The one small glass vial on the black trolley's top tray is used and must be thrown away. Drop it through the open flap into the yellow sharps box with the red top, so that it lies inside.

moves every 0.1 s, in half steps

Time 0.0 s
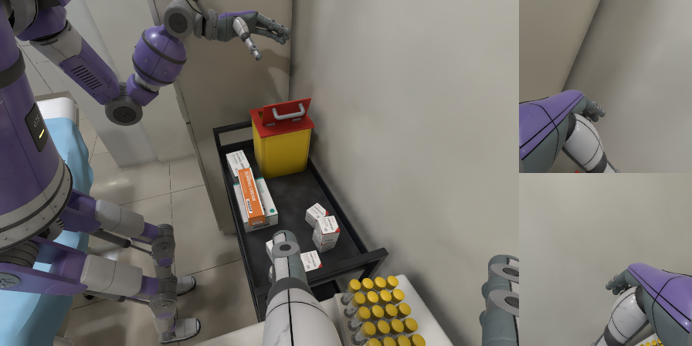C546 R517537265533545583594483471096t515488623i521606624m504606625r487607622e421568235 L505557410576544452441514421096t515512623i521394624m504394625r487393622e399591406

Lr500501500
L501504486503500501500t500494501i500506501m500506500r500506500e494500506
L499510461508500502500t500489501i500511501m500512500r500512500e490500506
L497516434513502502500t500488501i500512501m500512500r500512500e489504490
L498520412517504501500t500487500i500512500m500512500r500512500e491506485
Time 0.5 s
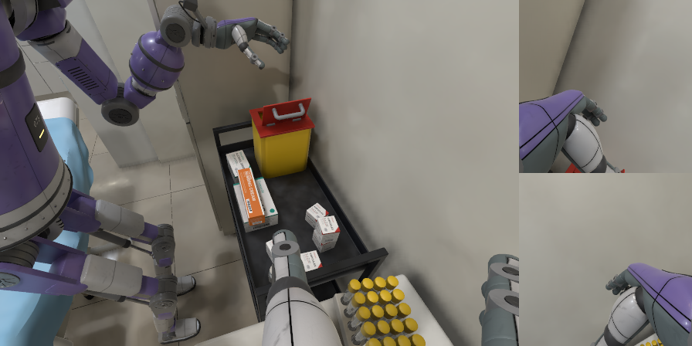C546 R517537265533545583594483471096t515488623i521606624m504606625r487607622e421568235 L504559400575548455440519422079t515500624i521407626m504406625r488406622e397591406

L497526399520508502500t500488500i500511500m500512500r500512500e493506481
L496532397523512503500t500488500i500511500m500512500r500512500e494502490
L494536401523514503500t500498500i500500499m500501500r500506500e494502490
L494542405520518502500t500489500i500505500m500502500r500504500
L493548408520522502500t500499500i500503500m500503500r500502500
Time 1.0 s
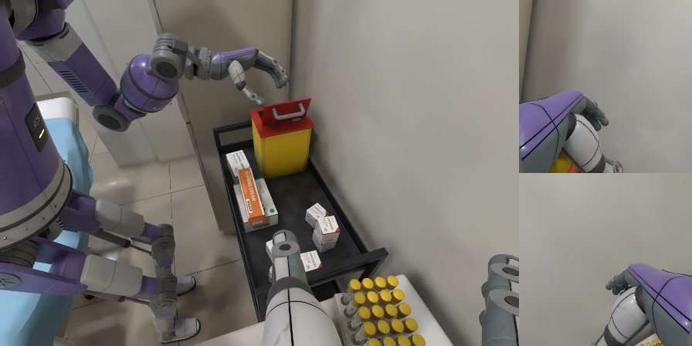C546 R517537265533546583594483471096t515488623i521606624m504606625r487607622e421568235 L503570373568559456431533436054t515486625i521418625m504416625r488419622e395593401

L492554409520524502500t500497500i500505500m500505500r500503500
L492558414518526503500t500499500m500501500
L491560419518526503500t501485498i500508499m500503499e497500502
L489562420515526502500t500499500i500501500m500502500e499500505
L487564421515526502500t500493499i500505500m500505500
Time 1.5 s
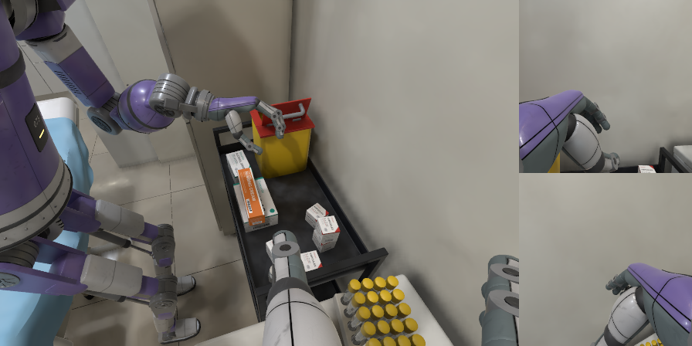C546 R517537265533546583594483471096t515488623i521606624m504606625r487607622e421568235 L500585352557567453419540458040t516478624i521425625m504421625r488421622e393593398

L487566421515526502500t499507501i500497501m500501501
L490566422515524502500
L489566420515524502500i500497500m500499500
L488566418515522502500
L489564420515520502500e521500473
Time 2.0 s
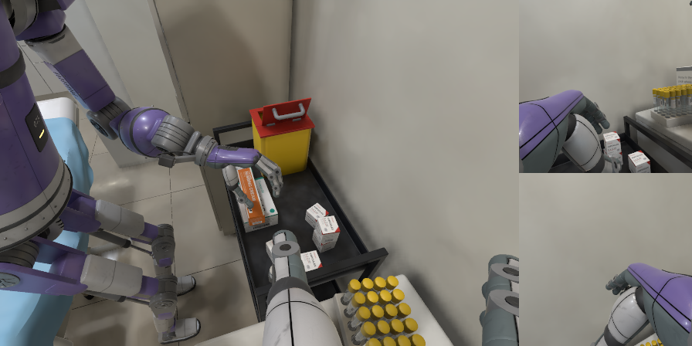C546 R517537265533546583594483471096t515488623i521606624m504606625r487607622e421568235 L496605328544577453411543486047t515484625i521422625m504422625r488421622e395594393

L492564418515518502500e525500468
L497562425515516502500
L499554437517512501500
L504544453514508501500
L506536468513506502500
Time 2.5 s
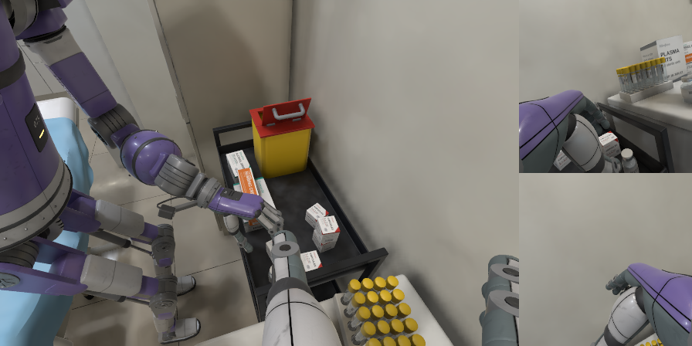C546 R517537265533545583594483471096t515488623i521606624m504606625r487607622e421568235 L496620311538584460409542502047t515484625i521422625m504422625r488421622e401594383

L505522485
L503508493504500500500
hold
L500500500500500500500
hold
hold
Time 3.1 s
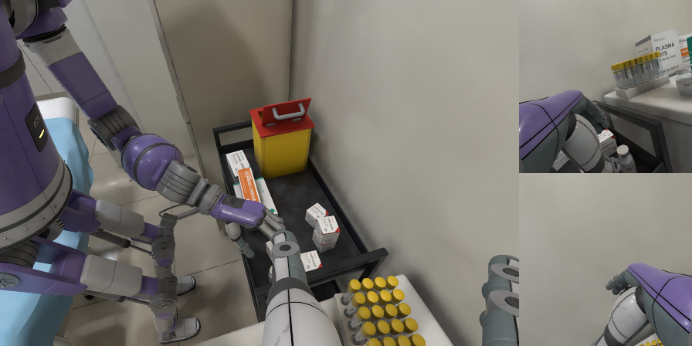C546 R517537265533545583594483471096t515488623i521606624m504606625r487607622e421568235 L497622309538585462409542504047t515484625i521422625m504422625r488421622e402593381

L504512495e509498499
L510532485e520494495
L513544478502500499500e529492490
L516548476t500498500m500501500e537490487
L516544481t500493500i500506500m500506500r500506500e534490486
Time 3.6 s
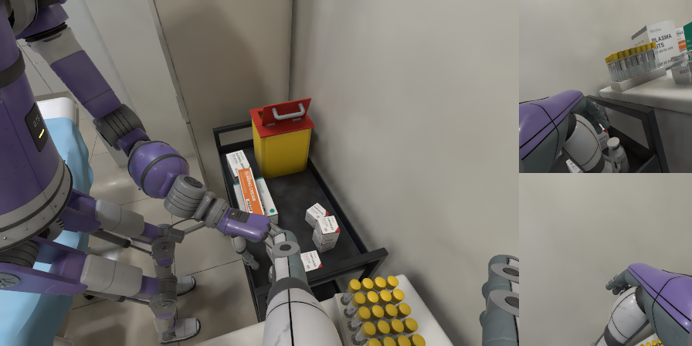C546 R517537265533545583594483471096t515488623i521606624m504606625r487607622e421568235 L499631305538585463410542505047t515484625i521422625m504422625r488421622e408592379

L515532486t500487500i500512500m500512500r500512500e525492487
L509522492t500487500i500512500m500512500r500512500e518494491
L506512494t500490500i500511500m500511500r500512500e514496496
L501506497t501496498i500502499m500501499r500506500e507498500
L500504500501500502500t501493497i500504498m500500498
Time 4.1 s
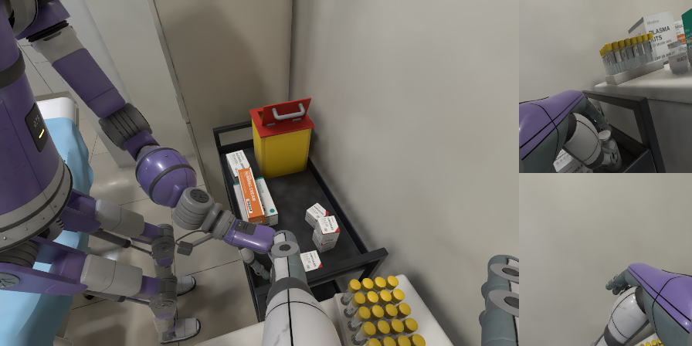C546 R517537265533545583594483471096t515488623i521606624m504606625r487607622e421568235 L502636303538585463410543504023t515472625i521434626m504435626r488437622e413590377

Lt501488496i500506498m500502498
Lt501488497i499507498
Li499507498m500504499
Li499508498m500505499r500501500
hold
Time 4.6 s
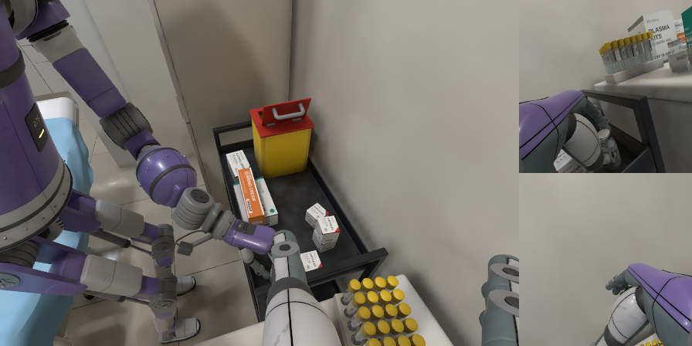C546 R517537265533545583594483471096t515488623i521606624m504606625r487607622e421568235 L502636303537585463409542505021t515470624i521433625m504434625r488437622e413590377

L500492500499498498500
L500476500499496494500e503500510
L500454507499490491500t500488497r500501500e508498521
L500436516499482491500e512498528
L495424531500476493500e511498533
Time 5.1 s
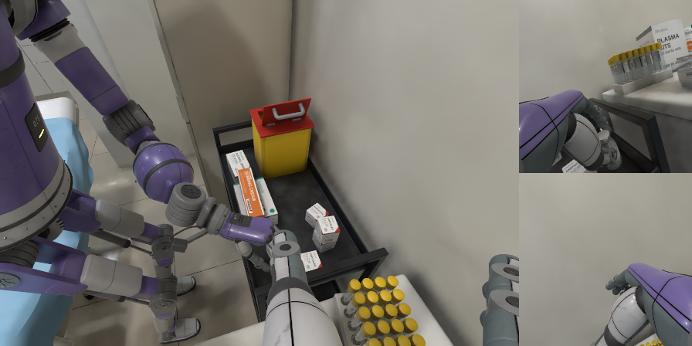C546 R517537265533545583594483471096t515488623i521606624m504606625r487607622e421568235 L502627305545583466412547497020t515470624i521435625m504434625r488439622e414590381

L485422549502472496500e495504531
L477424563503472498500e476508526
L469432573505472501500e469510521
L465438577505470504500e468508520
L463446581506472506500
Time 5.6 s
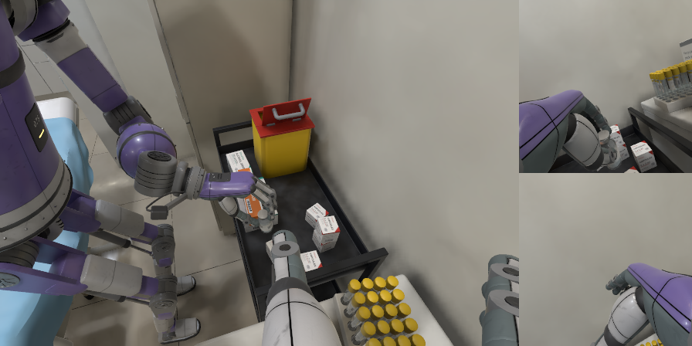C546 R517537265533545583594483471096t515488623i521606624m504606625r487607622e421568235 L496607323552583482415548476020t515470624i521435625m504434625r488439622e409592389

L460450585507472508500
L459452586507472508500
L461456587507474508500e475504520
L465460589505474509500e481502523
L469462596505472509500e483500522
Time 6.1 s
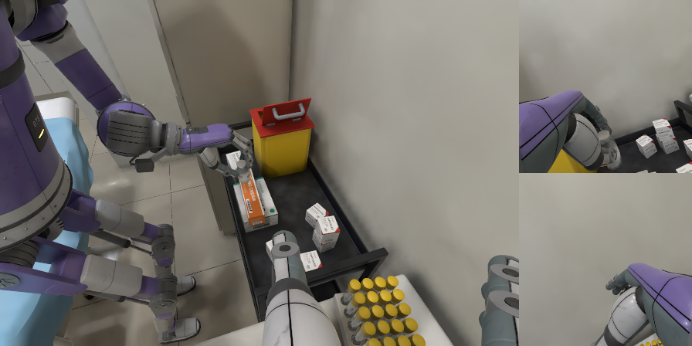C546 R517537265533545583594483471096t515488623i521606624m504606625r487607622e421568235 L485595346549587498420544458020t515470624i521435625m504434625r488439622e401593394

L473464598505472509500e485500521
L480468599505474509500e493498523
L490472600505474509500e492500517
L506476602504474507500e499498514
L522482601501476506500
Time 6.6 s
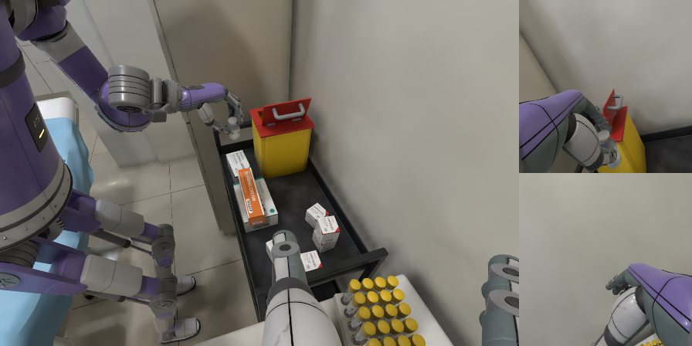C546 R517537265533545583594483471096t515488623i521606624m504606625r487607622e421568235 L480586374541590512430540441020t515470624i521435625m504434625r488439622e398593400

L539486596499478503500
L558492591500482500500
L571502579498486497500e535486528
L583510567496490493500e534484526
L578518551493496488500e523488519
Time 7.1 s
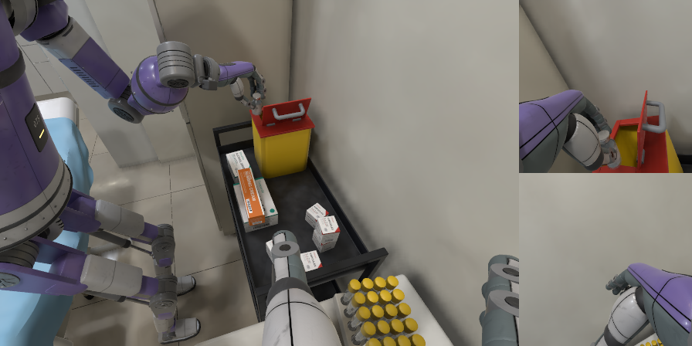C546 R517536265533545583594483471096t515488623i521606624m504606625r487607622e421568235 L496586397539591516440538430020t515470624i521435625m504434625r488439622e406589407

L566522535491502485500
L545522520492506486500
L521516508494506487500
hold
L502504499498502497500
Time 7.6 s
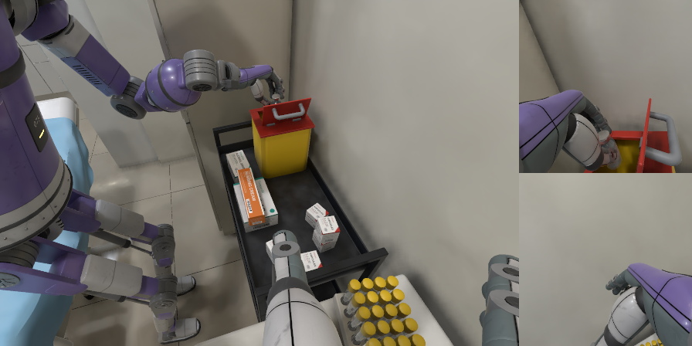C546 R517537265533545583594483471096t515488623i521606624m504606625r487607622e421568235 L507590402549587509442540429020t514470624i521435625m504434625r488439622e405589410

Li500507498m500505498r500501500
hold
hold
L500506500
L500514500i500507499m501505499
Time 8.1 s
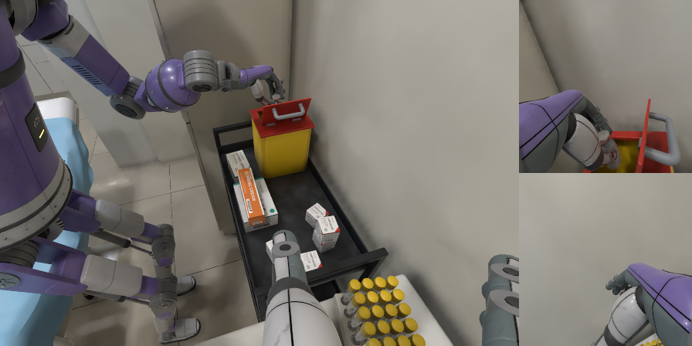C546 R517537265533545583594483471096t515488623i521606624m504606625r487607622e421568235 L507591402550586508442540429020t514470624i521435625m504435625r488440622e405589410

L500516500t500494499i500503500m500502500
L500512500t500501500i500499500m499500500
L500506500m500499500r500499500
Lt500501500i500498500m500498500r500498500
L499490498t500502500i500498500m500497500r500497500
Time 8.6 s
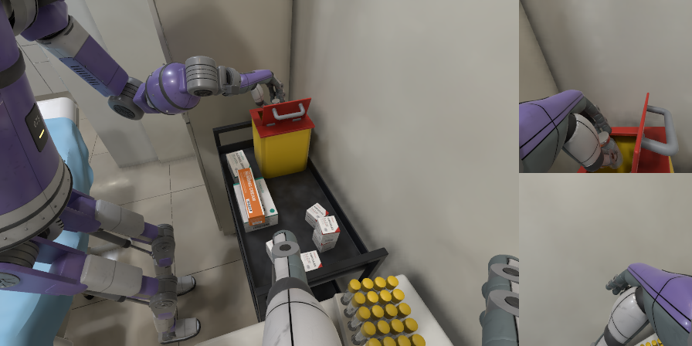C546 R517537265533545583594483471096t515488623i521606624m504606625r487607622e421568235 L507593402550586508442540429023t514471624i521434625m504433625r488439622e404589410

L497474499t500505500i500495500m500496500r500494500
L492450495501498497500t500511500i500490500m500491500r500487500e515494502
L483430492t501513500i500487500m501489500r500483500e523494500
L476418487i500491500e530494496
L472418484i500496500e534494491
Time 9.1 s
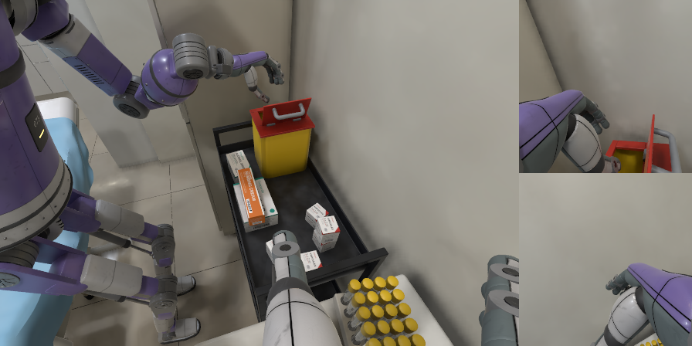C546 R517537265533545583594483471096t515488623i521606624m504606625r487607622e421569235 L504579400551586509443541429049t515485624i521420625m504421625r488421622e408588409

L475426485500498500500e536492490
L481444488t500501500m500499500r500499500
L490464492
hold
L500498500
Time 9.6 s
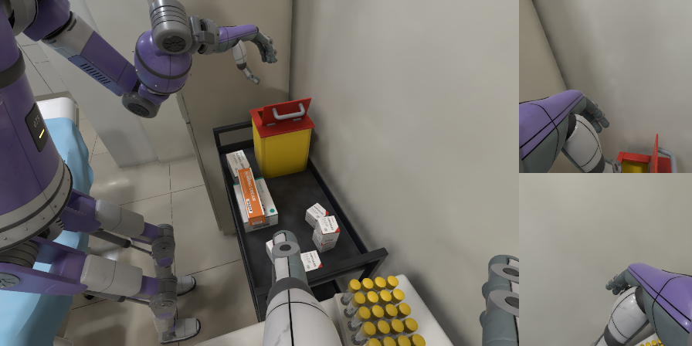C546 R517537265533545583594483471096t515488623i521606624m504606625r487607622e421568235 L499566398551586509444541428052t515487624i521420625m504420625r488419622e415586407

hold
L500500500501500497500
hold
L500500500500500500500
hold
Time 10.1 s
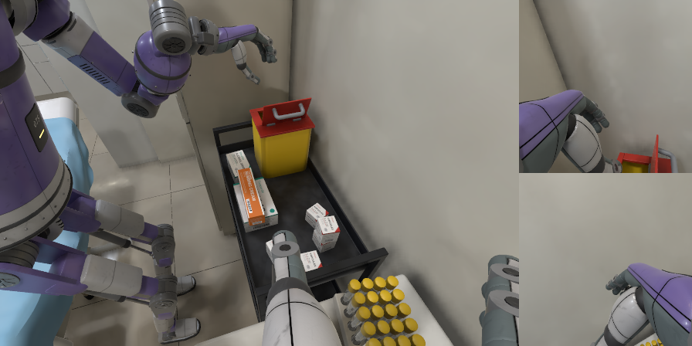C546 R517537265533545583594483471096t515488623i521606624m504606625r487607622e421568235 L499566398551585509444541428052t515487624i521420625m504419625r488419622e415587407

hold
hold
hold
hold
hold
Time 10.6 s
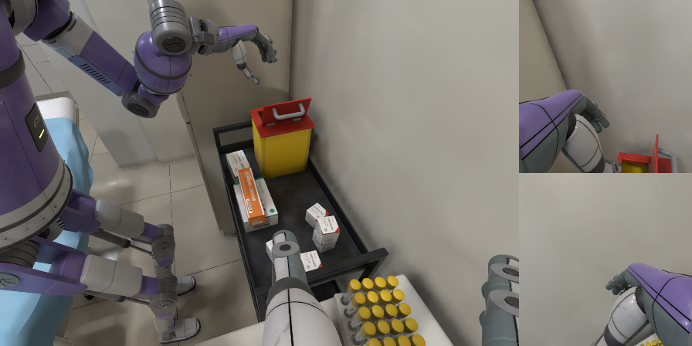C546 R517537265533545583594483471096t515488623i521606624m504606625r487607622e421568235 L499566398551585509444541428052t515487624i521420625m504419625r488419622e415586407

hold
hold
hold
hold
hold
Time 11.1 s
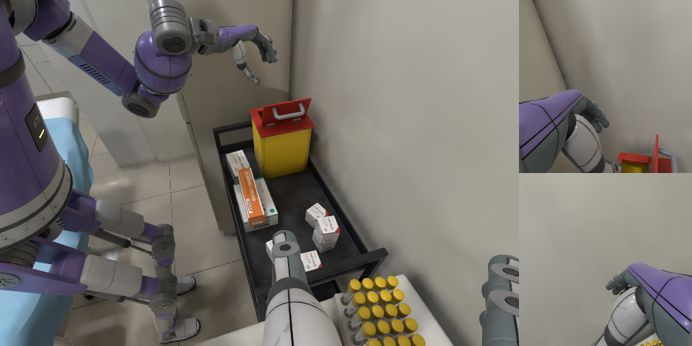C546 R517537265533545583594483471096t515488623i521606624m504606625r487607622e421568235 L499566398551585509444541428052t515487624i521420625m504419625r488419622e415586407

done
